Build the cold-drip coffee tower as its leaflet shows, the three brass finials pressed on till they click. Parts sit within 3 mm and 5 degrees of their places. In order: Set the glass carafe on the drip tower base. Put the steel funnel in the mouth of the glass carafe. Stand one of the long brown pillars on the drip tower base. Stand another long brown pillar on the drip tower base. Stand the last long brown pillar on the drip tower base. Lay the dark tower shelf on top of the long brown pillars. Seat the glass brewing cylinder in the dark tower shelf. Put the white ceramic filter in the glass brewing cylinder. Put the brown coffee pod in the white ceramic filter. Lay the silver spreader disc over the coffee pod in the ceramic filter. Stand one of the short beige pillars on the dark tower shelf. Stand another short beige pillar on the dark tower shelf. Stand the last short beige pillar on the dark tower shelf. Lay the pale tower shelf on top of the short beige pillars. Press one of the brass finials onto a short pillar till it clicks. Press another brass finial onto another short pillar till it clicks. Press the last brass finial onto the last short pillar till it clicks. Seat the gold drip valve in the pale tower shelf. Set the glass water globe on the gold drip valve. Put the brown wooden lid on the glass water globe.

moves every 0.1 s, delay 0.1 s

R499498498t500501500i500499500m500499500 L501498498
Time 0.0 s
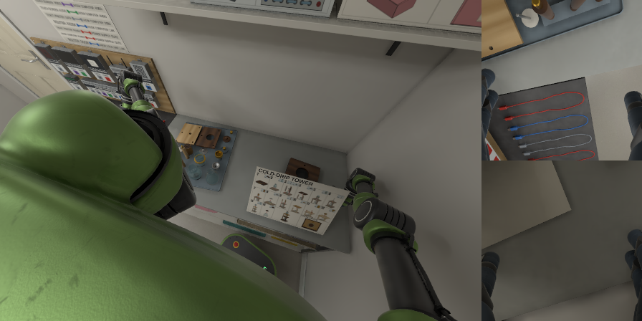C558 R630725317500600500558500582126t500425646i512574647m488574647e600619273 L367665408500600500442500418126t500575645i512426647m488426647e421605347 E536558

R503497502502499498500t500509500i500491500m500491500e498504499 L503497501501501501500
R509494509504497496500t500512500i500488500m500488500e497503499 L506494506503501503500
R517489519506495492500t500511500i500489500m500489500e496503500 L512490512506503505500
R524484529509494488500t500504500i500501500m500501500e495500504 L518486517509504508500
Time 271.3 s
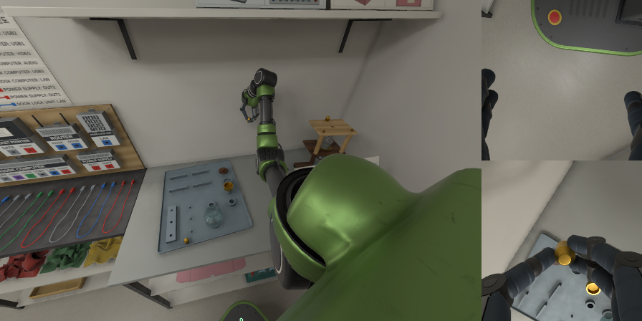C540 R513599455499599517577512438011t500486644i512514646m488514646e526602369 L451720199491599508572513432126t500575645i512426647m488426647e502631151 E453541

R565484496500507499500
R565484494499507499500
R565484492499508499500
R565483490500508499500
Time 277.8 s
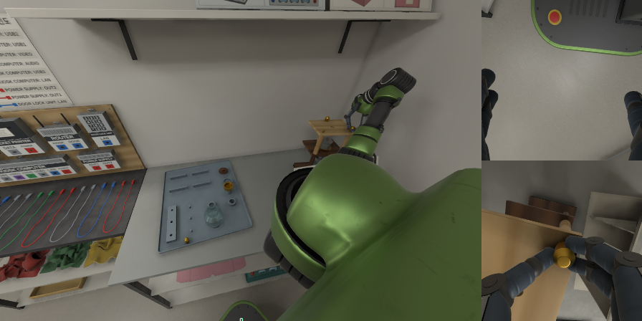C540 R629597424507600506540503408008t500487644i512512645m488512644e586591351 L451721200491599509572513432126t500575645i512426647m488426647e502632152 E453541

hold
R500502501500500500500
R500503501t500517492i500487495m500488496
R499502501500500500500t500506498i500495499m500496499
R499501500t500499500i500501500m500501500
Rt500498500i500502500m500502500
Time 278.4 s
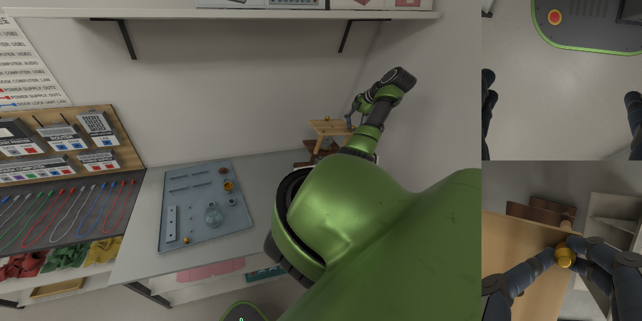C540 R629597424507600506540503408011t500486644i512514646m488513645e585590351 L451720200491599509572513432126t500575645i512426647m488426647e501632152 E453541

R499500499t500497500i500503500m500503500
R499493499t500496500i500503500m500504500
R499483499t500494500i500506500m500508501
R499470499t500494501i500507500m500508502
R499460499i500505500
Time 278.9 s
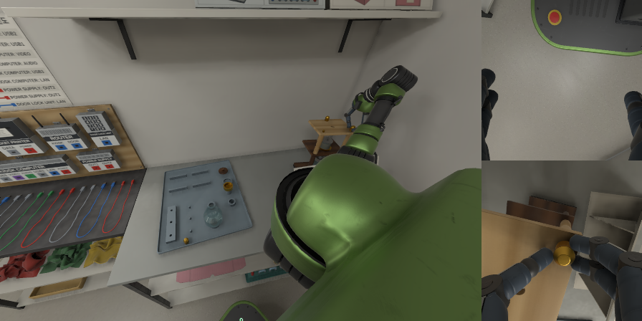C540 R628594424506600506540503408021t500481644i512518646m488518645e585587351 L451720199491599508572513432126t500575645i512426647m488426647e501631151 E453541

R498456499i500503501m500502501
R499457499
R499465499t500499501
R499474499
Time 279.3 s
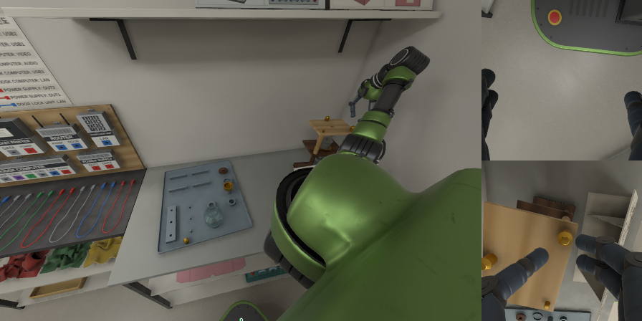C540 R628579424506600506540503408027t500478645i512522647m488522646e586575352 L451720199491599509572513432126t500575645i512426647m488426647e501632152 E453541

R499485499
hold
hold
R499499499500500500500
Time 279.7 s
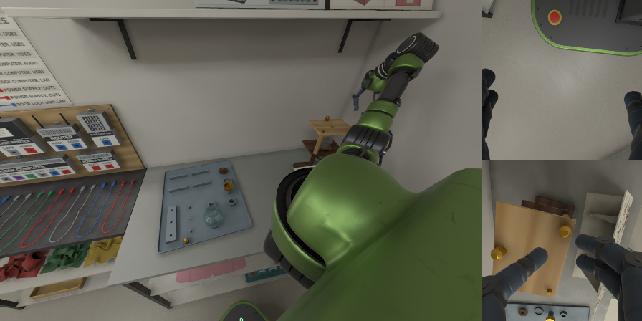C540 R628574424506600506540503408028t500477646i512522647m488522646e587571352 L451720199491599508572513432126t500575645i512426647m488426647e501632152 E453541

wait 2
R499495499e500495500 L499497499e499496499
R499489500e500488500 L499490499e499489499
R499480500e500480500 L499481499e499481499
R498473499e500473500 L499474499e499475498
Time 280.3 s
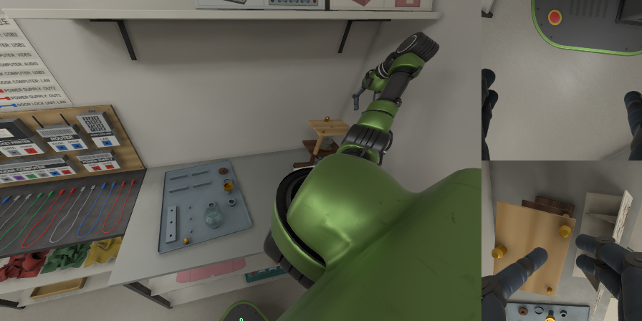C540 R628573424506600506540503408028t500477646i512522647m488522646e587568352 L451719199491599508572513432126t500575645i512426647m488426647e501629152 E453541

R498466499e500467500 L499468499e500472498
R499468499e500468500 L499469499e500472498
R499471499e500471500 L499472499e499473498
R499474499e500473500 L499474499e499474499
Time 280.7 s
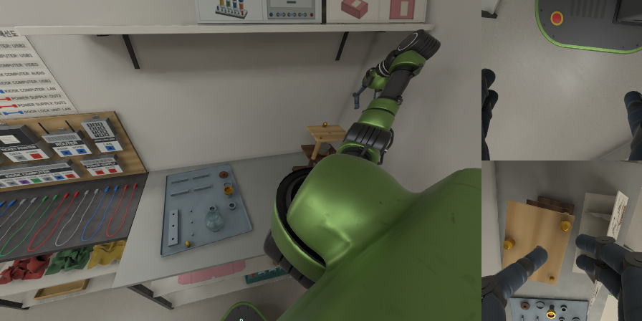C541 R632569419506600506540503408028t500477646i512522647m488522646e591565347 L455715194491599509572513432126t500575645i512426647m488426647e506627146 E453541

R499474499e500474500 L499475499e499474499
R499474499e500474500 L499475499e499474499
R499473499e500473500 L499474499e499474499
R499474499e500474500 L499475499e499474498
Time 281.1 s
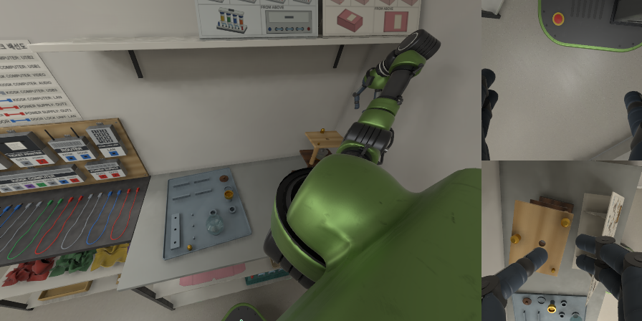C541 R629566420506600506540503408028t500477646i512522647m488522646e588562349 L453712195491599508573513432126t500575645i512426647m488426647e504624148 E453541

R499475499e500474500 L499476499e499475499
R499479499e500479500 L499480499e498476499
R499486499e500486500 L499487499e497482500
L499494499
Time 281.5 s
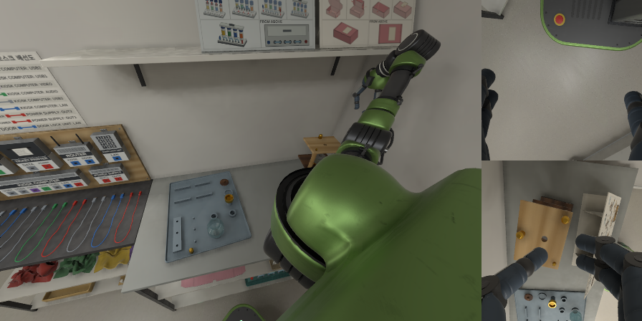C541 R630570419506600506539503408028t500477646i512522647m488522646e588566348 L452716196491599509572513432126t500575645i512426647m488426647e502627148 E453541

hold
hold
hold
R498498499
R498498499
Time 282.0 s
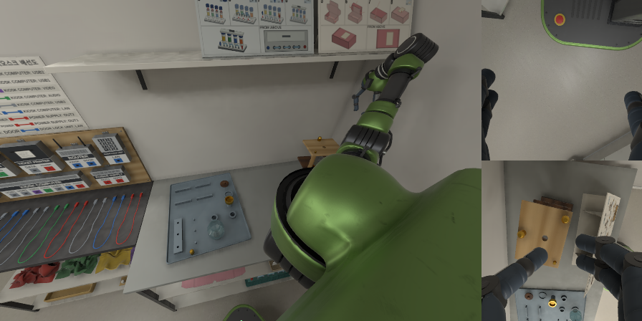C541 R637573417506600506539503408028t500477646i512522647m488522646e594570346 L457719194491599509572513431126t500575645i512426647m488426647e507630146 E453541

R495500499501499499500t500499500i500501500m500501501
R488503498504498498500
R479508496508496494500m500501500
R472512494513495491500
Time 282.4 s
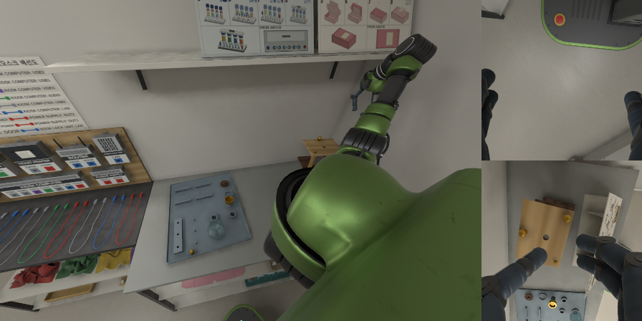C541 R634574417509599510541506409030t500476646i512523647m488523647e593577346 L457719195491599509572513431126t500575645i512426647m488426647e507630146 E453541

R462517492516492488500
R451522490517490488500
R443526489516488489500
R439527489514488491500
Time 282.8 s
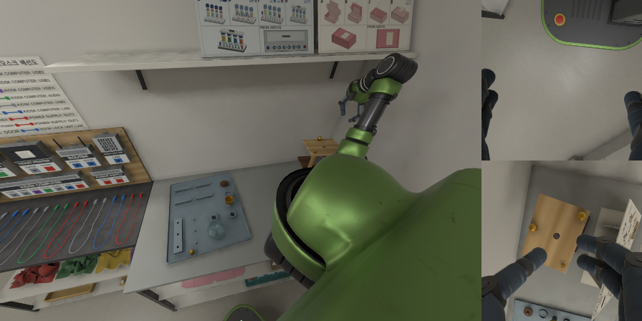C541 R619581414521593531552517416030t500476646i512523647m488523646e586603344 L457719194491599509572513431126t500575645i512426647m488426647e507630146 E453541

R438528490511487493500
R438528490508487494500
R438528490506487496500
R439528490504487497500
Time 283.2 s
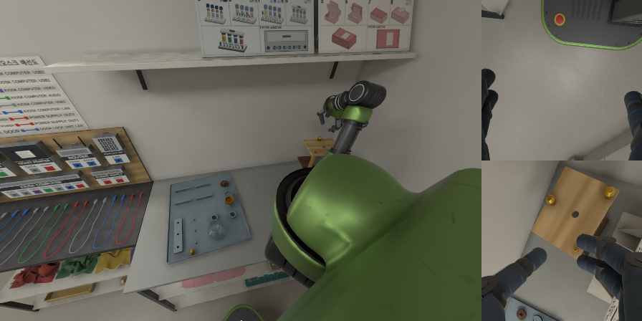C541 R598591411523586546566521427030t500476646i512523647m488523646e574622340 L457719195491599509572513431126t500575645i512426647m488426647e507630146 E453541

R439528490503487498500
R439528491502487498500
R439528491501487499500
R440528490500487500500
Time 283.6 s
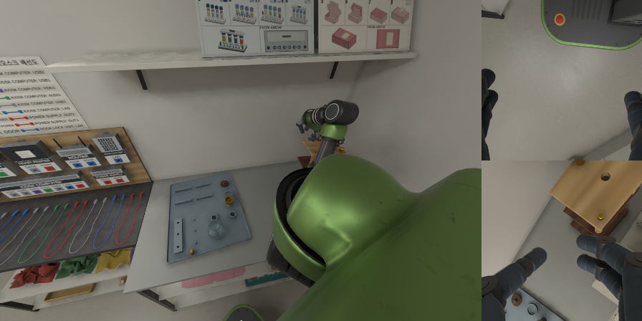C541 R576601409518584552577521439030t500476646i512523647m488523646e562635335 L457719195491599509572513431126t500575645i512426647m488426647e507630146 E453541

R440528489499487500500
R441528488498487500500
R441528486498487500500
R442528484497487501500
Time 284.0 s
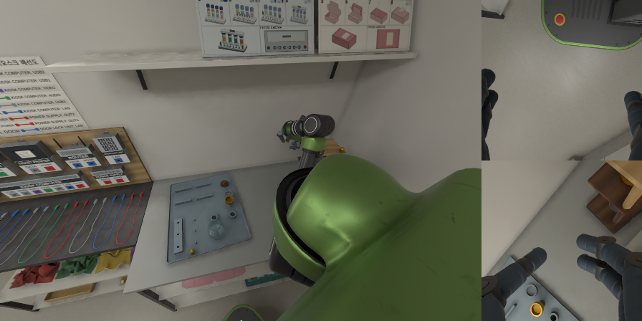C541 R555611405510584553585520452030t500476646i512523647m488523646e551643329 L457719195491599509572513431126t500575645i512426647m488426647e507630146 E453541

R442528481497487501500
R443527479496487501500
R445528477496487501500
R446528475496487500500
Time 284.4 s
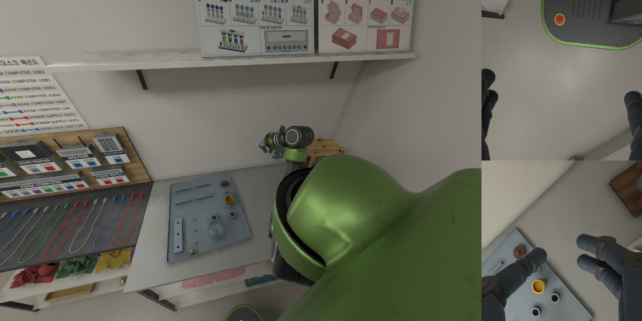C541 R535621398502587550592519465030t500476646i512523647m488523646e541650321 L457719195491599509572513431126t500575645i512426647m488426647e507630146 E453541

R447528473495487500500
R447528471495487500500
R448528469494487500500
R450528467494486500500
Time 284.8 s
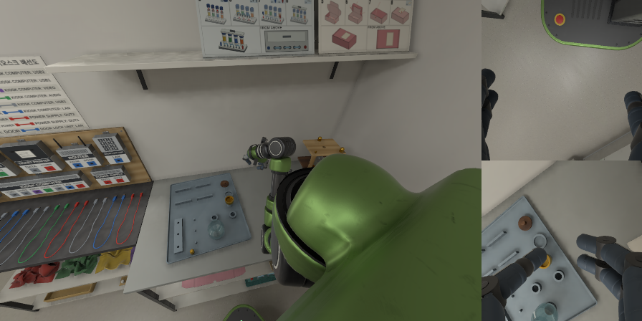C541 R516631389495589545596517478030t500476646i512523647m488523646e534655311 L457719195491599509572513431126t500575645i512426647m488426647e507630146 E453541

R451528465493486500500
R453528463493487500500
R454528461492487499500
R455527460492487499500
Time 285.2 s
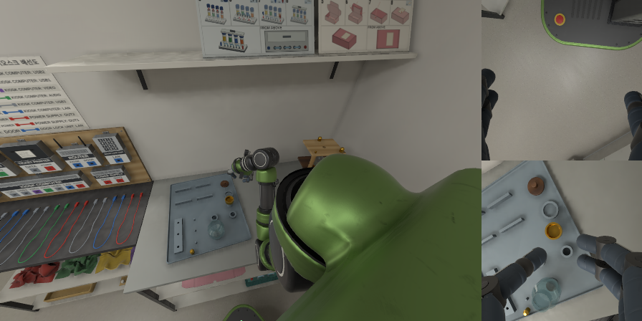C541 R499642376489593536599515493030t500476646i512523647m488523646e529659301 L457719195491599509572513431126t500575645i512426647m488426647e507630146 E453541

R456527459492486498500
R456527458491487498500
R457527458490487497500
R456527458490487496500
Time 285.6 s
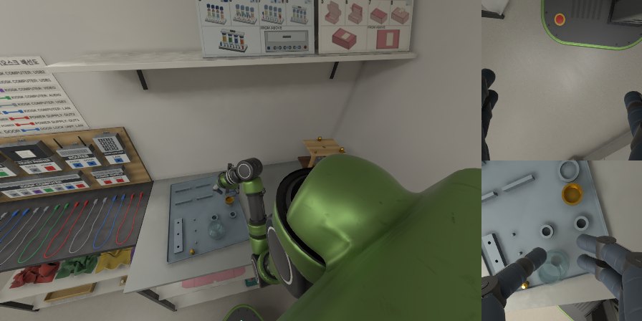C541 R483652362487596524599511507030t500476646i512523647m488523646e527661292 L457719195491599509572513431126t500575645i512426647m488426647e507630146 E453541

R456528459490487495500
R456528459490487494500
R456528458490487493500
R456527458490487492500
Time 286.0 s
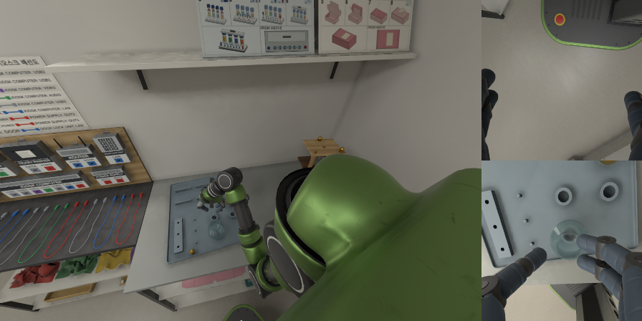C541 R468662347492599510597506522030t500476646i512523647m488523646e525661288 L457719195491599509572513431126t500575645i512426647m488426647e507630146 E453541

R457528458491487493500
R457529459493487494500
R460535461496487496500
R464542465498487499500
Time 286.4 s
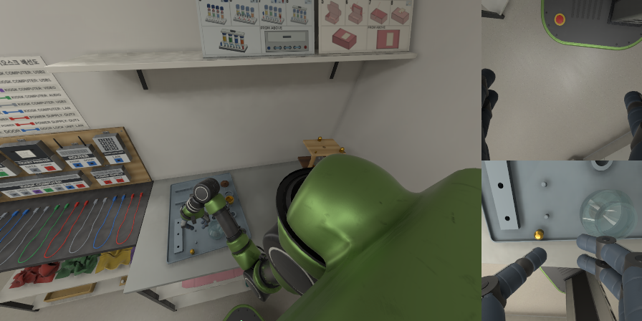C541 R453672332500600501593500537030t500476646i512523647m488523646e521661287 L457719195491599509572513431126t500575645i512426647m488426647e507630146 E453541

R473549473499489500500
R482552482499492501500
R490548490499495501500
R496539495
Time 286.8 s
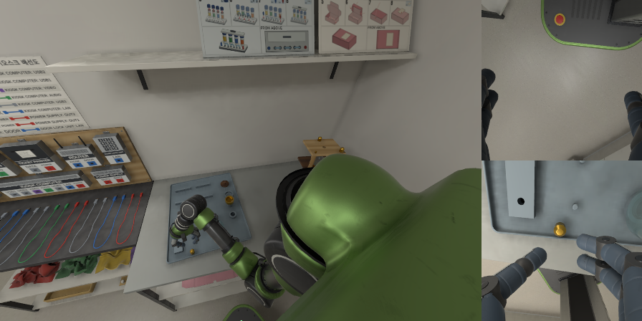C541 R445690325501600500588499547030t500476646i512523647m488523646e524662283 L457719195491599509572513431126t500575645i512426647m488426647e507630146 E453541

R499526498
R500513500
hold
hold
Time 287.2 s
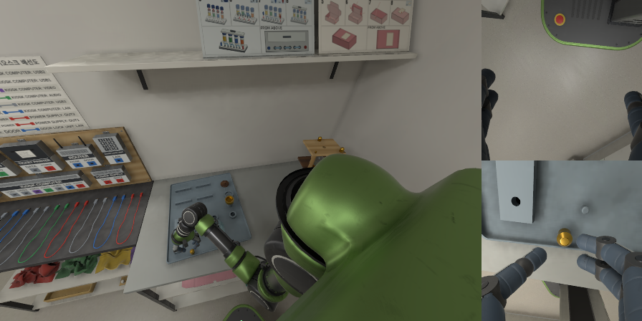C541 R444696324500600499588500548030t500476646i512523647m488523646e525662281 L457719195491599509572513431126t500575645i512426647m488426647e507630146 E453541

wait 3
R501500500
R502501500
hold
R501500500
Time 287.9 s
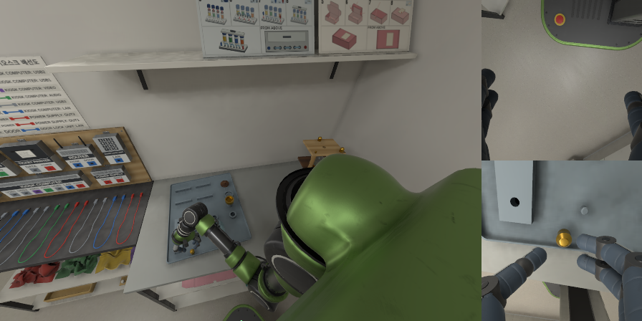C541 R445697324500600499588500548030t500476646i512523647m488523646e526662281 L457719195491599509572513431126t500575645i512426647m488426647e507630146 E453541

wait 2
R500507500
R500515500501500500500
R500522500
R500522500
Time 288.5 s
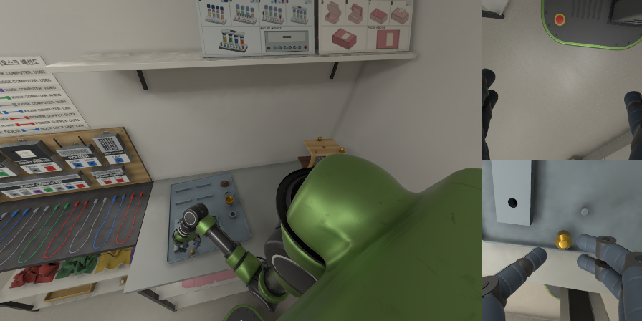C541 R445700324500600500588500548030t500476646i512523647m488523646e526662281 L457719195491599509572513431126t500575645i512426647m488426647e507630146 E453541

R500520500
R501516500
R501510499
hold
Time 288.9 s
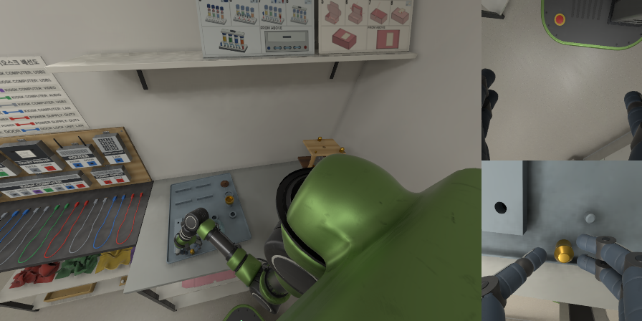C541 R445707325500600500588500548030t500476646i512523647m488523646e527662280 L457719195491599509572513431126t500575645i512426647m488426647e507630146 E453541

hold
hold
Rt500509500i500491500m500492500
Rt500502500i500498500m500499500
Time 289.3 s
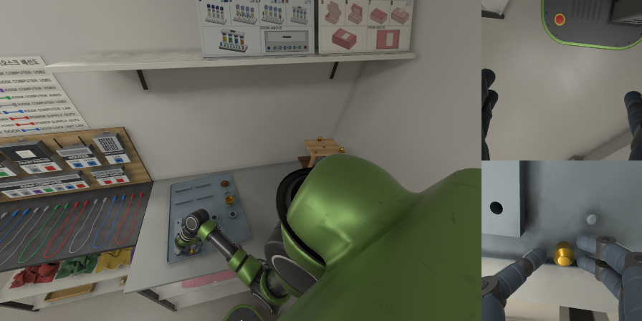C541 R445707324500600500588500548028t500477646i512522647m488522646e527662280 L457719195491599509572513431126t500575645i512426647m488426647e507630146 E453541

Rt500506498i500496499m500496499
Rt500506500i500494500m500495500
Rt500505500i500495500m500496500
Rm500496500
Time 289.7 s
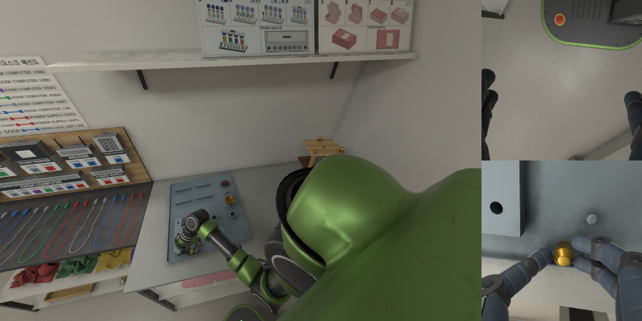C541 R445707324500600500588500548016t500484646i512516647m488517647e527662280 L457719195491599509572513431126t500575645i512426647m488426647e507630146 E453541

Ri500499500m500499500
Rt500504498i500498499m500497499
Rt500507497i500496498m500495498
hold
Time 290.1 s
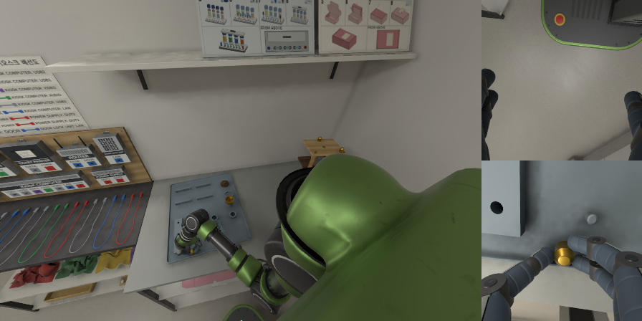C541 R445707324500600500588500548013t500485645i512514646m488517647e527662280 L457719195491599509572513431126t500575645i512426647m488426647e507630146 E453541

Ri500496499m500494498
hold
Rt500504499i500498500
Ri500499500m500495499
Rt500503499
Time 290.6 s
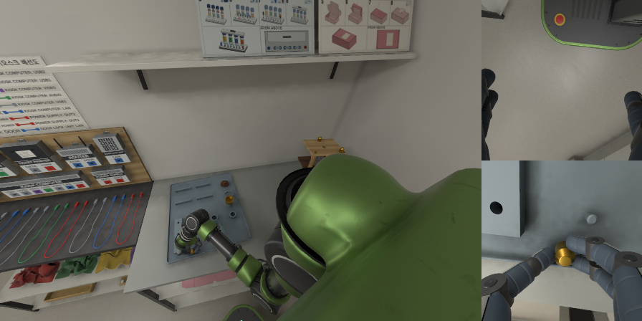C541 R445707324500600500588500548013t500485645i512513646m488517646e527662280 L457719195491599509572513431126t500575645i512426647m488426647e507630146 E453541

hold
R500494500
R500485500
R501470501
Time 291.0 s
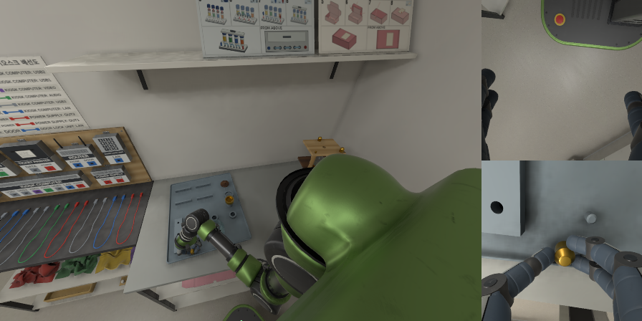C541 R445706324500600500588500548013t500485645i512513646m488517647e527662280 L457719195491599509572513431126t500575645i512426647m488426647e507630146 E453541

R502456502
R505446506500503500500
R509441512500507500500
R516443520500512500500t500505499i500498499m500494498
